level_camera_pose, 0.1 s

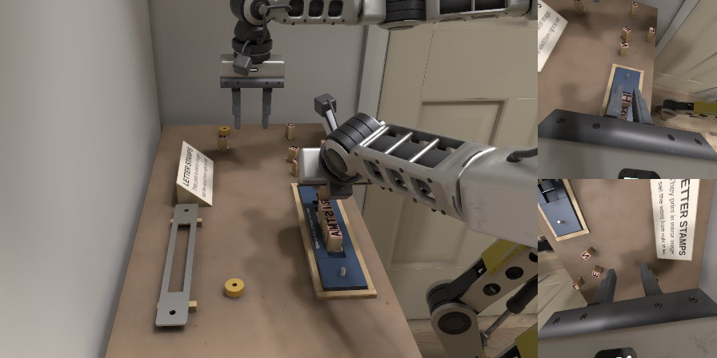R -24 366 819, 0 100 0, -100 0 -8, 40. L 100 403 669, -6 69 72, 100 0 9, 17. Base. Camera 468, 1 51 86, 100 -2 0
R494592455500600500400500492040 L525601417494569572600500509017 B500500500

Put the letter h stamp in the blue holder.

L525605417494569572600500509014
